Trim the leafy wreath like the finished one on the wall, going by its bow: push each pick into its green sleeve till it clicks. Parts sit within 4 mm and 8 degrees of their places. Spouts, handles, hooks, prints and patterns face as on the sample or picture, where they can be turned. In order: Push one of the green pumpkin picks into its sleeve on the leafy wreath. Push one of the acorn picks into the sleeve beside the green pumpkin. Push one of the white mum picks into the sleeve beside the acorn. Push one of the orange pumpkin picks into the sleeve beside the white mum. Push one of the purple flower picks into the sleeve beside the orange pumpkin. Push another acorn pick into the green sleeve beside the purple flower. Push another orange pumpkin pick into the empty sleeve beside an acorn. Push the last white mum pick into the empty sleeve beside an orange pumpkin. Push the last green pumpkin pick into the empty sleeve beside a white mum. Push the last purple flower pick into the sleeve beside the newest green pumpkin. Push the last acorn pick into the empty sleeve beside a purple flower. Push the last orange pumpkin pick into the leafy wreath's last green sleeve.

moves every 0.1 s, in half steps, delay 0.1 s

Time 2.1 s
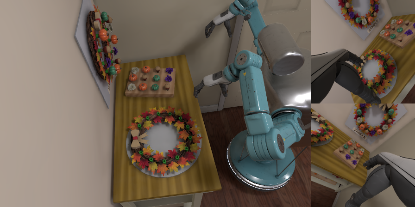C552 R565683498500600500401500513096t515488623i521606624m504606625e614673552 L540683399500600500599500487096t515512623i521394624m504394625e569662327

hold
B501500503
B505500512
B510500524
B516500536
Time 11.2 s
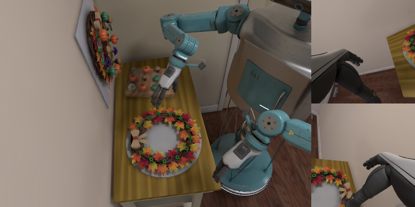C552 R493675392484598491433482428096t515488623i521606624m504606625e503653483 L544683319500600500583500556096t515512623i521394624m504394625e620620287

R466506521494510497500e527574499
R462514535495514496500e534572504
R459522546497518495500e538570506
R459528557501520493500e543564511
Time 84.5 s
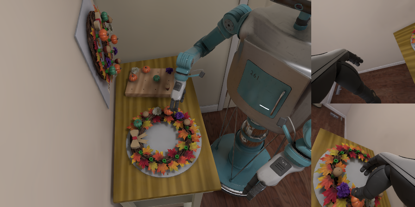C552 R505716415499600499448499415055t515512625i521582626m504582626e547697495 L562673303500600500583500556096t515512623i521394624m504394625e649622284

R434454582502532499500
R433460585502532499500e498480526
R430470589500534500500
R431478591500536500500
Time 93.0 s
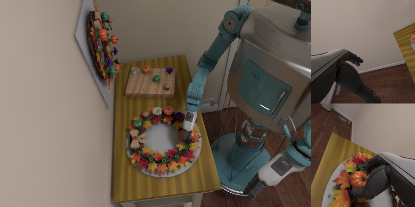C552 R518740385500600500458500409045t516517624i521576625m504577625e549706474 L563673303500600500583500556096t515512623i521394624m504394625e649622284

hold
R498514505502500499500
R498498501500500500500
R498494501
R498490501
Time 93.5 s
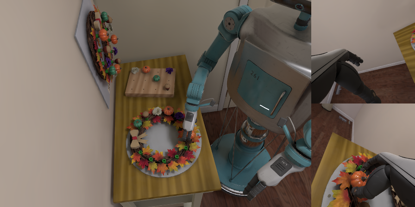C552 R518740385500600500459500409045t516517624i521576625m504577625e549706474 L562673303500600500583500556096t515512623i521394624m504394625e649622284

hold
hold
hold
R499502498
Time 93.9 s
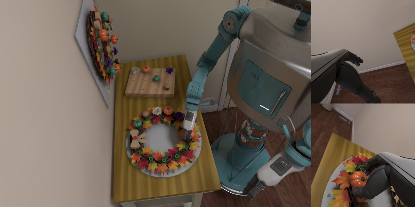C552 R518739385500600501459501409044t516517624i522576625m504577625e549706474 L562673303500600500583500556096t515512623i521394624m504394625e649622284

R500506500t501524495i499484497m500491498
Rt500508499i500495499m500497499
R498500501t500499500i500501500m500501500
Rt500499500i500501500m500501500
Rt500499500i500502500m500502500
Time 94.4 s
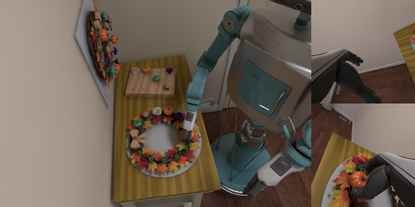C552 R518739385500600500459500409048t516515625i522577625m504578625e549706474 L562673303500600500583500556096t515512623i521394624m504394625e649622284

Rt500498500i500502500m500502500
R500498500t500497500i500504500m500504500
R500480500t499496500m500503500
R497458504500502500500t499498500i499502500
R485440527500510500500
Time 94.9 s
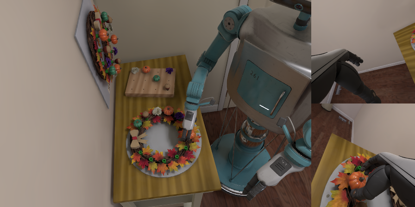C552 R518736385500600500458500409056t516511625i522582625m504582625e549706474 L562673303500600500583500556096t515512623i521394624m504394625e649622284

R468434554499518498500t499498500i499503500m500503500
R455442575499524498500t500496500i500505500m500505500
R447454586500528500500t500496500
R444462593502532499500
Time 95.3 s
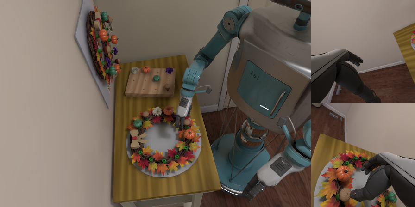C552 R511724397500600499446500416062t515509625i521585625m504585625e546704480 L562673303500600500583500556096t515512623i521394624m504394625e649622284

R442468594502534499500
R444474593501536502500
R446480592501538502500e519484542
R446484589502540499500
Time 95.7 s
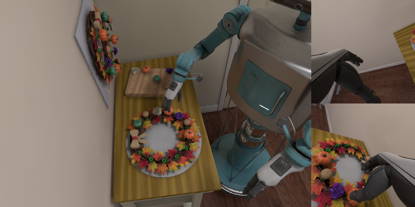C552 R499718417500600499427499431065t515507625i521587625m504587625e546699492 L562673303500600500583500556096t515512623i521394624m504394625e649622284

R447486586502540499500
R448490584501538502500
R450494583501538502500
R450498583502538499500
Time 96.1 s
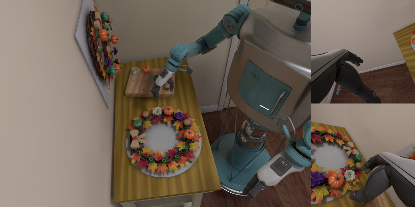C552 R488715434500600499411500454065t515507625i521587625m504587625e550696498 L562673303500600500583500556096t515512623i521394624m504394625e649622284

R450500583502538499500
R451504580503538501500
R451506580501538502500
R451510580501538502500
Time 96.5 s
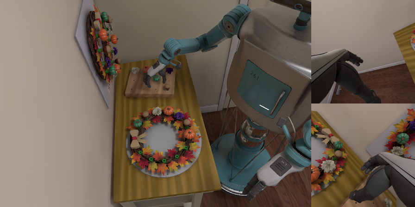C552 R478715452500600500402500480065t515507625i521587625m504587625e552695501 L562673303500600500583500556096t515512623i521394624m504394625e649622284

R451512580500540500500
R451514580500540500500
R450518583503538501500
R451522584503538501500
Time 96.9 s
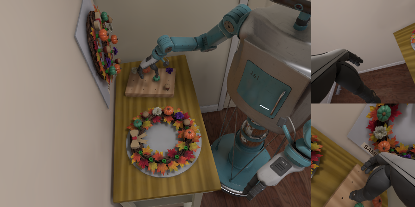C552 R468718468500600499400500508065t515507625i521587625m504587625e552695500 L562673303500600500583500556096t515512623i521394624m504394625e649622284

R449526585501538502500
R445530587501538502500
R445534590500538500500
R443538591500536500500
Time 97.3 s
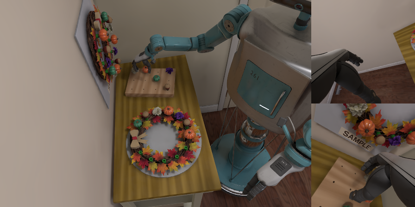C552 R457723487500600500406500535065t515507625i521587625m504587625e548695499 L562673303500600500583500556096t515512623i521394624m504394625e649622284

R445542590501532502500
R445544587503528501500
R448544584503526501500
R457538567501520502500
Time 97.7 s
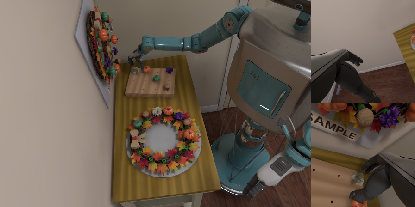C552 R446732505501600499417501555065t515507625i521587625m504587625e540693496 L562673303500600500583500556096t515512623i521394624m504394625e649622284

R471528546501512502500
R484514525
hold
R498500501501500502500
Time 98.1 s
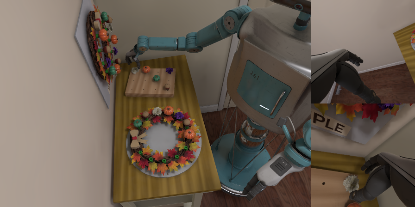C552 R441737514501600499421501561065t515507625i521587625m504587625e533689495 L562673303500600500583500556096t515512623i521394624m504394625e649622284

hold
hold
R499518498
R499536498
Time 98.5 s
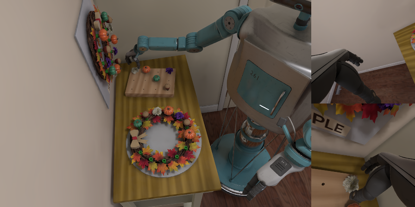C552 R441737514500600500421500561065t515507625i521587625m504587625e533689495 L562673303500600500583500556096t515512623i521394624m504394625e649622284

R501546497
R499542498t500503500i500497500m500497500
R499532498t500505500i500495500m500495500
R500522500i500495500m500495500
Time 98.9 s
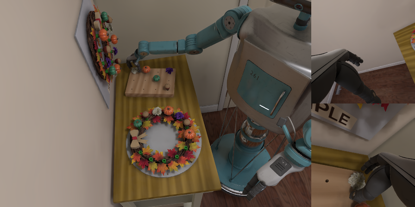C552 R440746514500600500421500561062t515508625i521585625m504585625e533691492 L562673303500600500583500556096t515512623i521394624m504394625e649622284

Rt500504500i500495500m500495500
R500504500t500504500i500496500m500496500
hold
Rt500502500m500499500
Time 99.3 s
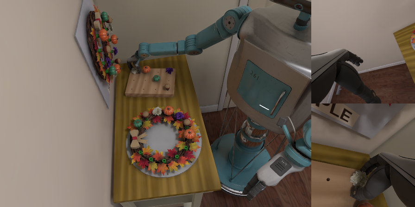C552 R441748514500600500421500561053t515512625i521580625m504580625e532691492 L562673303500600500583500556096t515512623i521394624m504394625e649622284

Rt500506500i500496500
Rt500510499i500494499m500497499
hold
R500488500t500511498i500493499m500495499
R500468500i500492500
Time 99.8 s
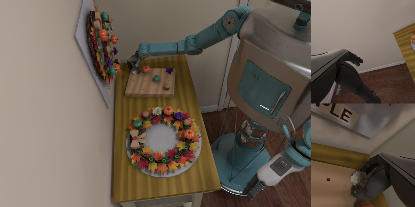C552 R441748514500600500421500561050t515514624i521578625m504579625e532691491 L562673303500600500583500556096t515512623i521394624m504394625e649622284

R502440499500498500500
R503414494500494500500t501508500i500494500e510486531
R511400478500490500500t501506500i500496499m500497500
R523406455500486500500t501504500i500497499m500498500
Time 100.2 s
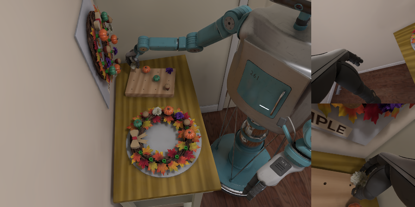C552 R441734513499600500420500559047t515515624i521577626m504578625e534690495 L562673303500600500583500556096t515512623i521394624m504394625e649622284

R536430432499482498500t500502500i500498500m500499500
R546462410499478498500t500501500i500499500
R552486400499478498500
R554498395499476498500t500501500i499500500
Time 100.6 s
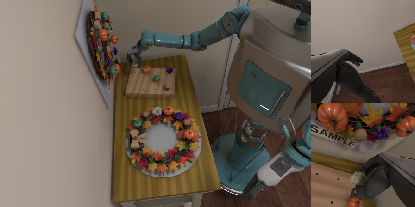C552 R449722497499600500412499548048t516515624i521577625m504578625e539691498 L562673303500600500583500556096t515512623i521394624m504394625e649622284

R553500393500474500500t499500500
R553502393500472500500
R554502395499472498500m501500500e523516492
R554502395499472498500t500502500i501499500m500499500e517512490
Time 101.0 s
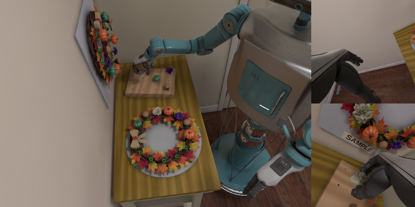C552 R460721476499600501405499531049t515514624i520577625m504578625e547696496 L562673303500600500583500556096t515512623i521394624m504394625e649622284

R554502395499470498500i501498500
R554502395499470498500t501503500
R552500396499470498500t501502500
R551500394497470499500
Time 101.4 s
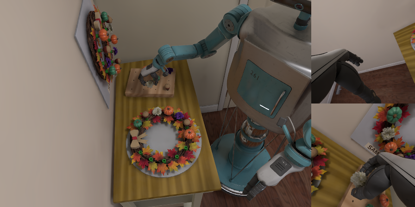C552 R471722454500600501401500510048t515515624i521577625m504578625e550699493 L562673303500600500583500556096t515512623i521394624m504394625e649622284

R552500396497470499500
R552500396500470500500t500501500i500499500
R552500396500470500500
R554500395499470498500
